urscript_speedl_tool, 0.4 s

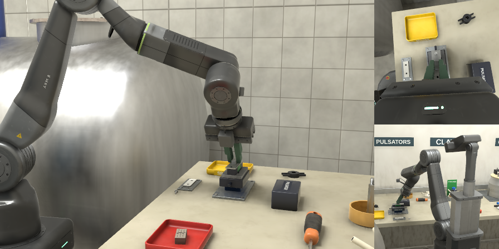R 119 280 1077, 19 85 49, 94 -1 -35, 11. Camera 367, 0 18 98, 100 0 0

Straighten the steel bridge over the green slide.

speedl(in_tool([-0.001, 0.004, 0.000, 0.06, 0.04, -0.06]), a=5)
rq_move(255)
